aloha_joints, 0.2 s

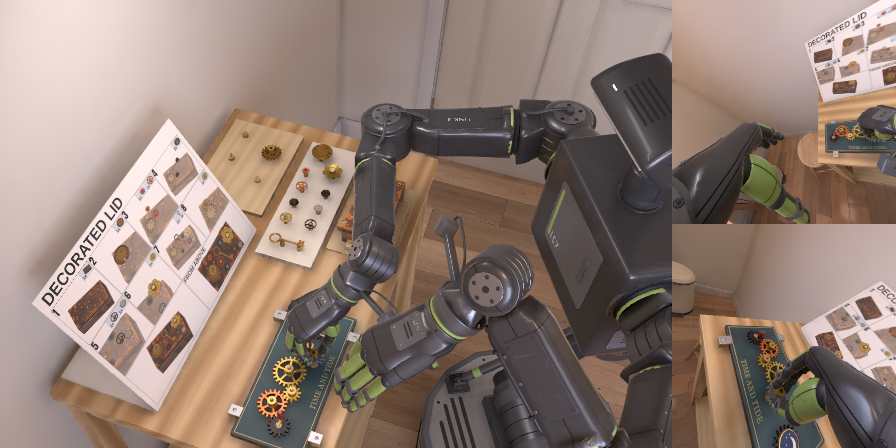R joints 86 16 -87 95 -129 75 -112, 534 41 60, 3 3 -100, 97 24 4, 10, tips 15 30 125, 24 54 125, 6 57 125, -10 43 56, -22 42 51. L joints 117 50 -73 104 -95 103 -124, 459 229 325, 0 0 -100, -100 -8 0, 96, tips 15 12 123, 21 -106 124, 4 -106 125, -13 -107 122, -28 -104 102. Torso joints 351. Base. Camera 594 633 1148, -10 -62 -78, -99 15 1
[2.050, 0.875, -1.277, 1.814, -1.665, 1.796, -2.168, 1.00, 0.015, 0.012, 0.123, 0.021, -0.106, 0.124, 0.004, -0.106, 0.125, -0.013, -0.107, 0.122, -0.028, -0.104, 0.102, 1.502, 0.281, -1.511, 1.653, -2.254, 1.316, -1.946, 0.10, 0.015, 0.030, 0.125, 0.024, 0.054, 0.125, 0.006, 0.057, 0.125, -0.010, 0.043, 0.056, -0.022, 0.042, 0.051, 0.351, 0.000, 0.000, 0.000]

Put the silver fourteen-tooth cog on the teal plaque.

[2.050, 0.875, -1.277, 1.814, -1.665, 1.796, -2.168, 1.00, 0.015, 0.012, 0.123, 0.021, -0.106, 0.124, 0.004, -0.106, 0.125, -0.013, -0.107, 0.122, -0.028, -0.104, 0.102, 1.494, 0.281, -1.518, 1.653, -2.266, 1.309, -1.943, 0.00, 0.019, 0.046, 0.120, 0.022, 0.047, 0.123, 0.005, 0.051, 0.123, -0.010, 0.042, 0.056, -0.021, 0.041, 0.052, 0.351, 0.000, 0.000, 0.000]
